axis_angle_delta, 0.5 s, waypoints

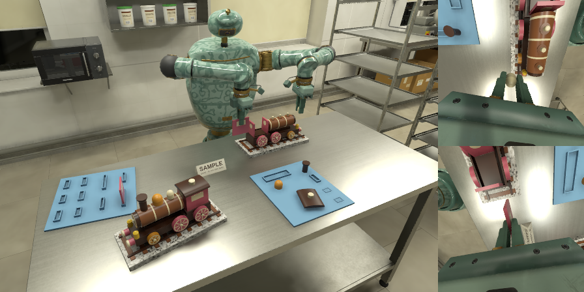R 502 -37 176, 0 0 -100, 98 18 0, 5. L 497 244 196, 0 1 -100, -100 8 0, 21. Base. Camera 1542 -393 719, -83 21 -52, 25 97 -1

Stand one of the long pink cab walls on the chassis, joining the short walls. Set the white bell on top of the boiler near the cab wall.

right position: -1.9 2.4 3.5; gripper: 0.0
left position: 0.0 0.0 0.0; gripper: 1.7
base: 0.0 0.0 0.0
